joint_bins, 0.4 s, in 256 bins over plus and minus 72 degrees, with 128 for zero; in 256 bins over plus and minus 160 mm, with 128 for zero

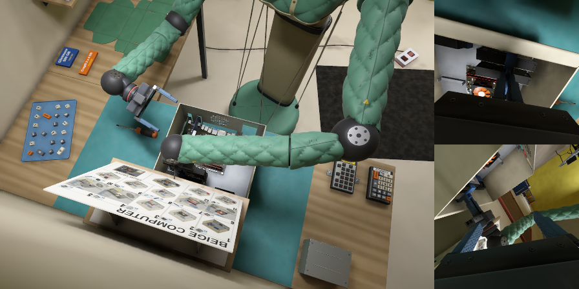R joints 25 20 -15 96 99 -87 133, 754 -93 277, -14 96 -25, -95 -5 30, 110. L joints 75 26 -94 83 76 -77 80, 849 49 150, 1 0 -100, 35 -94 0, 7. Torso joints 914. Base. Camera 993 331 1138, -28 -23 -93, -61 80 -1

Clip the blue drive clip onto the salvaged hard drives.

128 128 128 128 128 128 128 255 127 128 128 126 129 128 127 1 128 128 128 128
